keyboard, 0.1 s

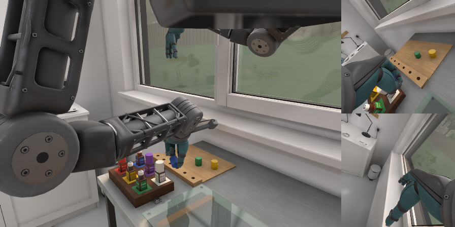R 6 11 1035, 0 100 0, -27 0 96, 96, tips 15 -12 123, 21 106 124, 4 106 125, -13 107 122. L 16 345 639, 0 100 0, 27 0 -96, 0, tips 15 -43 120, 22 -48 120, 6 -60 123, -10 -40 60. Camera 432, -1 27 96, 100 3 0

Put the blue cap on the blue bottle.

L> a15 r14 w11 q6 thumb -1 5 2 index 1 -2 1 middle 0 -3 1 ring 0 -1 -1
